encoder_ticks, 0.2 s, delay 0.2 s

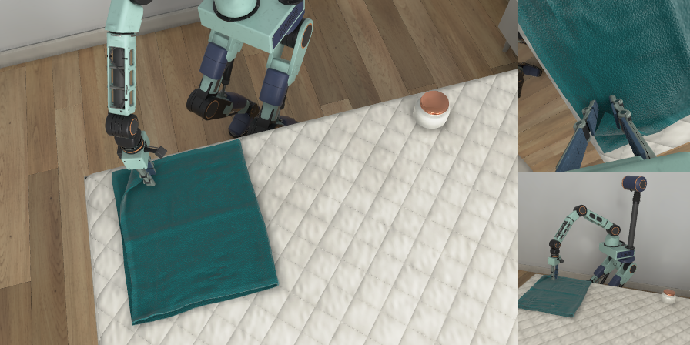R joints 12 58 20 85 -25 42 -104, 595 14 654, 0 1 -100, 84 54 0, 28. Torso joints 236. Camera 1014 790 2039, -37 -31 -88, -52 85 -8
2184,2707,2275,3013,1760,2522,865,28,236

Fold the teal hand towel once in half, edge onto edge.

2212,2727,2282,2957,1762,2557,823,28,236
